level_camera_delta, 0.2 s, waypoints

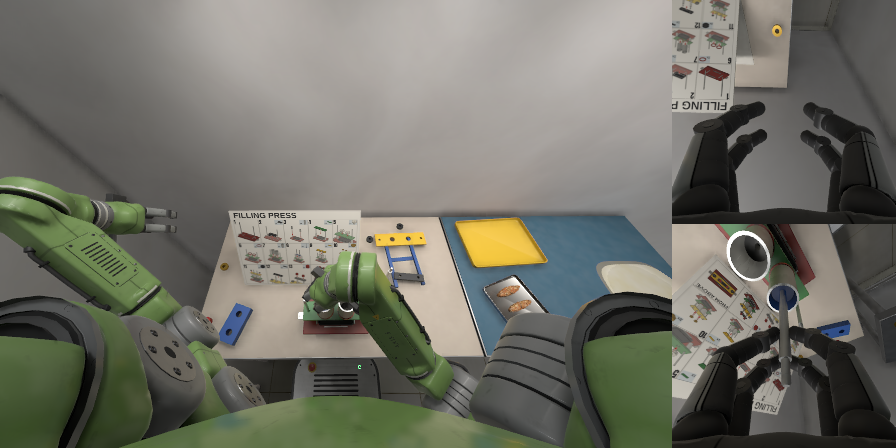R -45 578 184, -32 92 21, -57 -2 -82, 6, tips 18 -10 146, 18 12 146, -18 6 145, -18 -5 146. L -461 482 332, -1 87 50, -100 0 -1, 42, tips 19 29 147, 18 -29 147, -18 -28 146, -18 29 146. Base. Camera 1675, 0 83 56, 100 0 0

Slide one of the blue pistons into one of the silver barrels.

R500536500501501499494t500512494i500482492m500486493r500516492 L500500501500500499501t500500500i500500500m500500500r500500500 B500500500
